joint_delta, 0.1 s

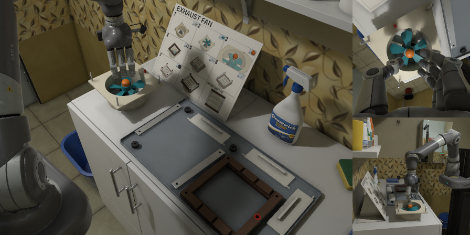R joints -54 43 -37 84 3 76 118, 591 291 143, -4 -6 -100, -60 -80 7, 39, tips 0 -32 176, 30 30 178, 0 30 178, -30 30 178. Torso joints 782. Camera 26 -464 809, 53 47 -71, 65 -76 -2

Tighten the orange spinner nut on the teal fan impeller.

R500500500496497506499501t500500500i500500500m500500500r500500500
